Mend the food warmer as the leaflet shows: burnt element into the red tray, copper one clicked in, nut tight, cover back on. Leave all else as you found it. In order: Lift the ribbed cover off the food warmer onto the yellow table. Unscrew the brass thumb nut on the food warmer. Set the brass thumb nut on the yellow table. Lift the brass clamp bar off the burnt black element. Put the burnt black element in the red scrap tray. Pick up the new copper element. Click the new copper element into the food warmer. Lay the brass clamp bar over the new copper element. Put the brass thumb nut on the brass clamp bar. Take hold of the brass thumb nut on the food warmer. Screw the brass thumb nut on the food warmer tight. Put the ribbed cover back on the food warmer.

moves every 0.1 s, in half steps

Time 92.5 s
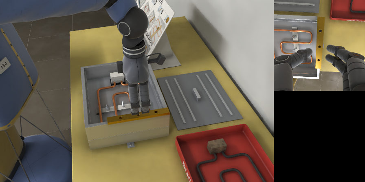C540 R491644407500600500518500402038t500469676i515529678m485529678e398537349

hold
hold
hold
hold
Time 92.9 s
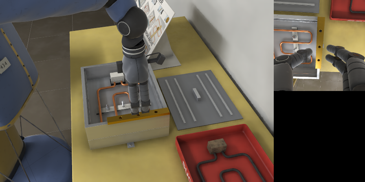C540 R491644407500600500518500402038t500469676i515529678m485529678e398537350

R499518501
R500536503
R500542503
R500538503
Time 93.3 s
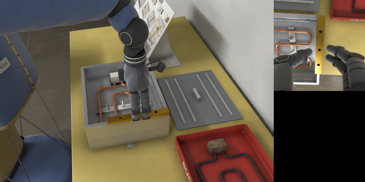C540 R491652407500600499518500402038t500469676i515529678m485529678e401540348

R497532503
R497526503500500500500
R497514503
R497504503
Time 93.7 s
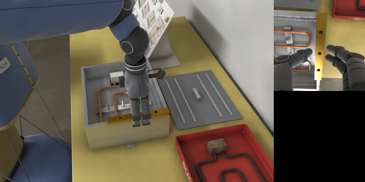C540 R491657407500600500518500402038t500469676i515529678m485529678e403543347

hold
Rt500504500i500497500m500496500
Rt500511500i500489500m500488500
Rt500511500i500489500m500488500
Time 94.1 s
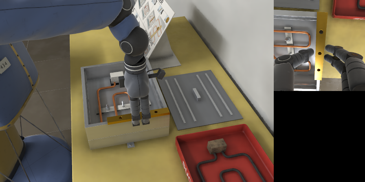C540 R491657407500600500518500402024t500476676i515523678m485523678e403544347

Rt500504500i500497500m500498500
Rt500504498i500498499m500497498
Rt500513494i500491496m500490495
Rt500521490i500484494m500483493
Ri500485494
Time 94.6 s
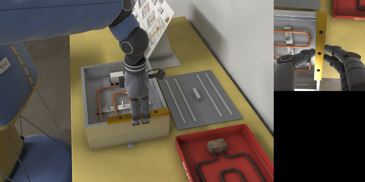C540 R491658407500600500518500402019t500479675i515521677m485521677e403544347

Rt500521491i500483494m500482494
hold
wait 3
R497492503
hold
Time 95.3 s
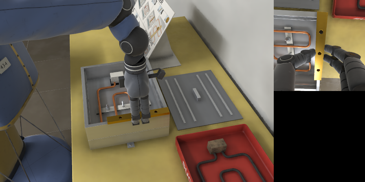C540 R491657407500600500518500402018t500480675i515520677m485520678e403543347

hold
hold
R497474506
R493456515
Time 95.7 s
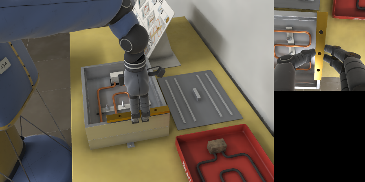C540 R491654408500600500518500402018t500480675i515520677m485520678e402543347

R477458542e491478517
R462472570500498500500e500480523
R454482585e508486523
R450496587e514492520
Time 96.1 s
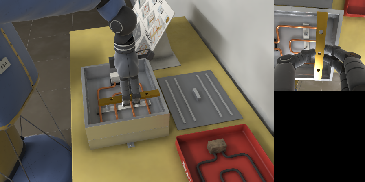C540 R483650423500600499518499402018t500480675i515520677m485520678e401538351

R455516577e521500519
R463532566501498501500
R477538539
R490536515
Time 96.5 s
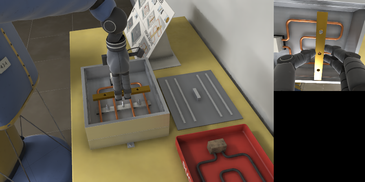C540 R476657434500600499519499402018t500480675i515520677m485520678e406538355

R497520503
hold
hold
R500508503497500500500
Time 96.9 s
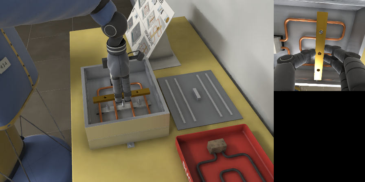C540 R476659434499600500519500402018t500480675i515520677m485520678e407540354

R503520503
R503524503
R499518501
R496516501
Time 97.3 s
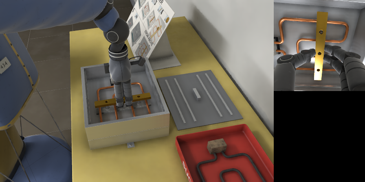C540 R477665434499600499519499402018t500480675i515520677m485520678e411542355

R497514503499500499500e508506503
R497516503e508506503
R499514504
R499506501
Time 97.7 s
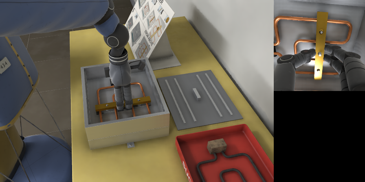C540 R477669434499600498519498402018t500480675i515520677m485520678e413543355

R499498501t500519492m500482493
hold
hold
R497498503t500510496i500491497m500491497
R497496503t500501500i500499500m500499500
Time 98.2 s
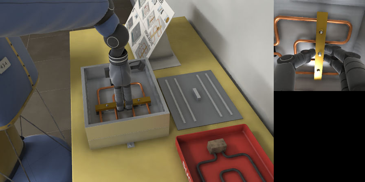C540 R477669434500600498519498402018t500480675i515520677m485520678e413544355

Rt500499500i500501500m500501500
Rt500498500i500503500m500503500
Rt500497500i500504500m500504500
Rt500493500i500506500m500507500
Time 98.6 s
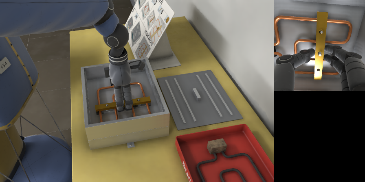C540 R477669434500600498519498402025t500477676i515524678m485524678e412544355

hold
Rt500495501i500504500
R499498501
R499500501
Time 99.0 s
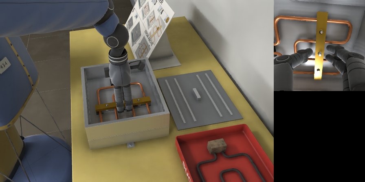C540 R477669434500600498519498402037t500470677i515529678m485529678e412544355

hold
hold
hold
R499474501t500499500i500501500m500501500
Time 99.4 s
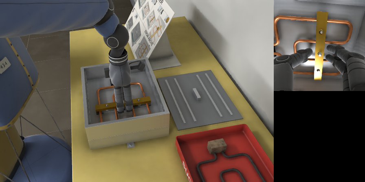C540 R477669434499600498519498402037t500469677i515529678m485529678e413544355

R499450504
R494426511
R488414522t500499500e470460518
R478416543e475458529
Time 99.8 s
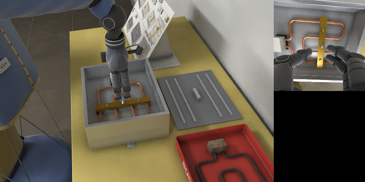C540 R475652437500600498519498402039t500468677i515530678m485530678e407537357

R470430564e487464535
R462458578e502476537
R457480588e513482540
R456492592501500501500e520488541
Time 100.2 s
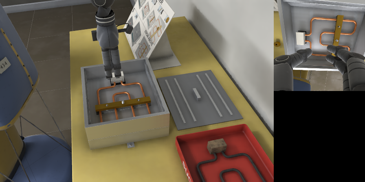C540 R467644454500600498519498402040t500468677i515530678m485530678e406530366

R454496594e525492540
R453500592e527494543
R454500594e527494546
R453500595503500500500e527494549
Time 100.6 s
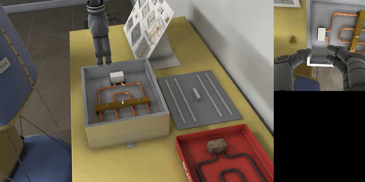C540 R457644475500600498519498402040t500468677i515530678m485530678e411527378

R453500595e526494550
R454500594e527496554
R456504592e527500557
R456516590e533506557
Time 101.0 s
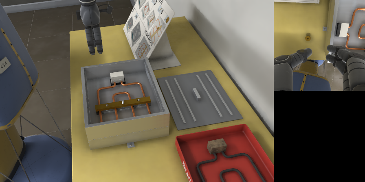C540 R448645495500600498519498402040t500468677i515530678m485530678e416525392

R459534581e541514557
R469558563503500500500e550524549
R479576542e553534535
R488568520e545536518
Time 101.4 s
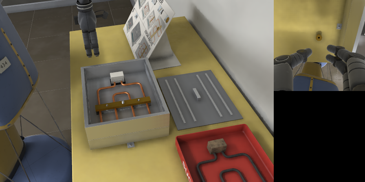C540 R442659506500600499519499402040t500468677i515530678m485530678e426529405

R496548507e532528505
R499522501e517516498
R497506500e506506494
hold
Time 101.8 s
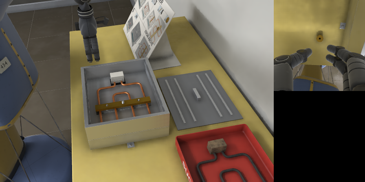C540 R442663507500600500519500402040t500468677i515530678m485530678e430532406

hold
R510516507
R521536510
R527550510
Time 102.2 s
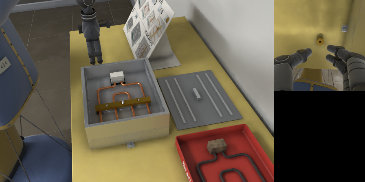C540 R445669508500600500519500402040t500468677i515530678m485530678e433534408

R525554509
R515548507
R506538506e522522509
R500532503501500499500e517518506
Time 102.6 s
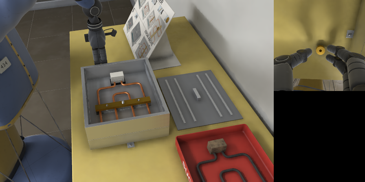C540 R449679509500600500519500402040t500468677i515530678m485530678e439541412

R497528503e517518503
R499516501e511512500
R499504501500500500500e504506499
hold
Rt500505500i500496500m500495500
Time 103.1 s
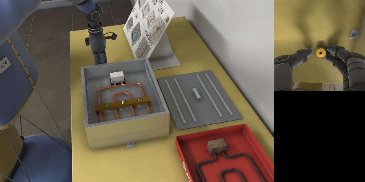C540 R448682509500600500519500402040t500468677i515530678m485530678e441543413

Rt500512500i500488500m500487500
Rt500512500
Rt500504500i500497500m500497500
Rt500504498i500498499m500497498
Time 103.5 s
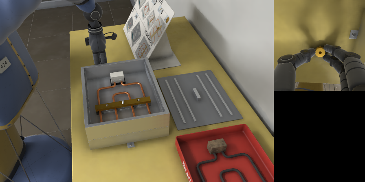C540 R448682509500600500519500402021t500477677i515522678m485521679e441543413

Rt500508496i500495498m500493497
Rt500513495i500491497m500490496
Ri500491497
Ri500490497m500489497
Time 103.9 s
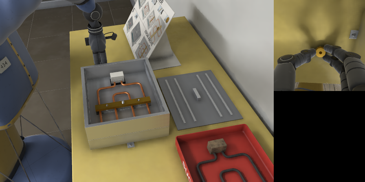C540 R448682509500600500519500402019t500480676i515521678m485520678e441543413

Rt500512496
hold
R499494501i500490496m500489496
R499474501t500513495i500489496
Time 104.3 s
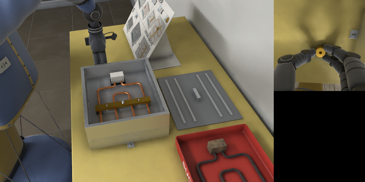C540 R448682509500600500519500402018t500479676i515521678m485520678e441543412

R499448501
R500420503
R499402501e451452478
R502396493500496500500e443448472
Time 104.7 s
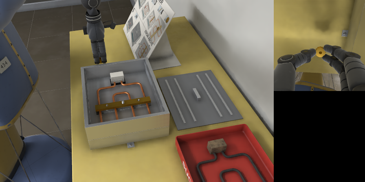C540 R449666508500600500519500402018t500479676i515521677m485520678e433535408

R506398480499492501500e443454464
R518412455499486501500e444464448
R525430434499478501500e447474437
R533458416500470500500e455486430
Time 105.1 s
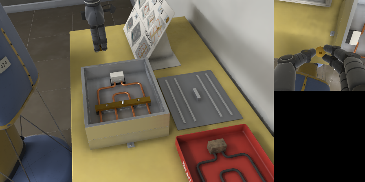C540 R452647499500600500530501405018t500479676i515521677m485520678e420526397

R536480407500468500500
R534492403497468500500
R536496402497466500500
R537498403499466499500e466504439
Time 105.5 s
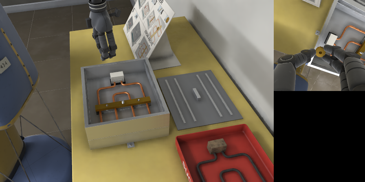C540 R460645477499600501553501415018t500479676i515521677m485519678e412526381

R536498402499466499500e464504443
R534496403499466499500e466506447
R536498405497468500500e470508451
R537498403497468500500e471506456
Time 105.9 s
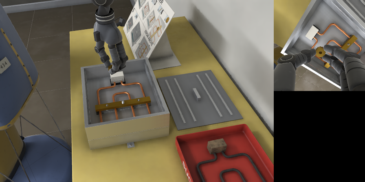C540 R468645455499600501573501431018t500479676i515521677m485519678e404528368

R536502405499466499500e473508457
R531520414497470497500
R525540428497476497500
R516548459497486500500
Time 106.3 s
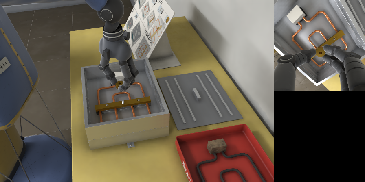C540 R475650436500600501586501449018t500479676i515521677m485519678e401531359

R506544486497494500500
R499524501
R496504504
hold
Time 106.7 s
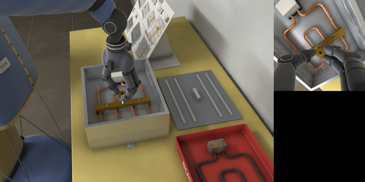C540 R476656434499600500587501451018t500479676i515521677m485519678e403534358

hold
R501508501
R501518501
R501520501500500497500
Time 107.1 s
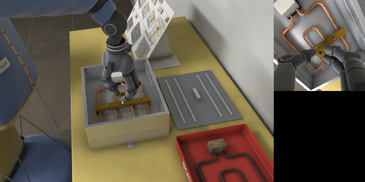C540 R476659434499600500587500451018t500479676i515521677m485519678e405535358

R499516501
R496512501
R497510503500500500500e506504500
R499506501
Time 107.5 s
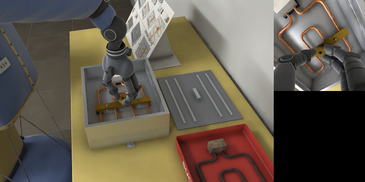C540 R476662434500600500587500451018t500479676i515520677m485519678e406536357

R500500503
hold
hold
R500500503500532500500t500515494i500489496m500489496
R500500503500564500500t500516494i500488496e519534476
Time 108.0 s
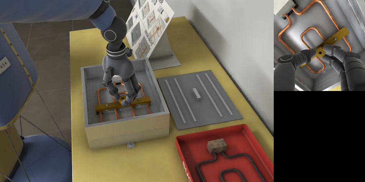C540 R476662434500600500583500444018t500479676i515520677m485519677e406537357

R503500503500580500500e526550467
R503500503500586500500
R503500503500592500500
R503500503500594500500e512520489
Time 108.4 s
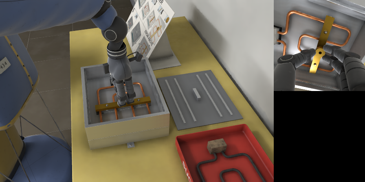C540 R477662434500600500532500405018t500479676i515519677m485519677e410544352

R501500501500594500500
R503500500499594499500
R503500500499594499500e510518490
R503500500500592500500e503506497
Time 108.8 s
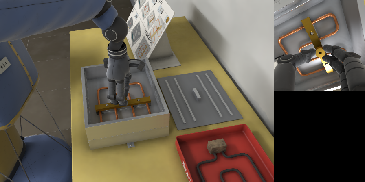C540 R477663434500600500463500407018t500479676i515520677m485519677e412547351

R503500500500592500500e500500500
R501500499500592500500
R501500499500594500500e507516490
R501500499500596500500
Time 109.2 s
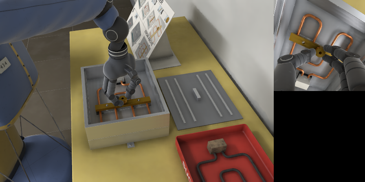C540 R477663434500600500412500452018t500479676i515520677m485519677e412548350

R501500499499596499500e507516490
R500500497499594499500
R500500497500596500500e507518487
R500500497500594500500
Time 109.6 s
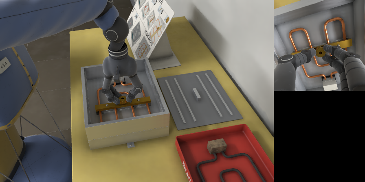C540 R478663434500600500402500522018t500480676i515520677m485519677e414551348

R499500499500596500500e506518489
R499500499500596500500
R497500500500594500500e504518490
R497500500500594500500
